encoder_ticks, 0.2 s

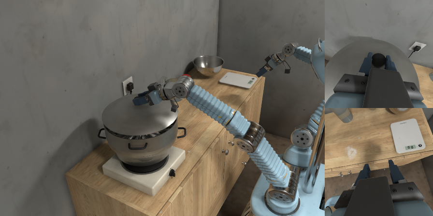R joints -1 -27 -9 102 -16 62 -13, 378 -402 914, 64 0 -77, -1 -100 0, 56. L joints 5 19 11 42 -27 53 0, 666 393 1070, 90 12 -42, 13 -99 0, 39. Torso joints 253. Camera -56 1297 1735, 47 -71 -53, -85 -53 -5
2032,1744,1944,3207,1871,2751,1897,56,2103,2264,2173,2524,1744,2656,2045,39,253

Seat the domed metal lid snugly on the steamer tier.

2032,1744,1944,3207,1871,2751,1897,56,2109,2248,2170,2571,1744,2625,2056,29,253
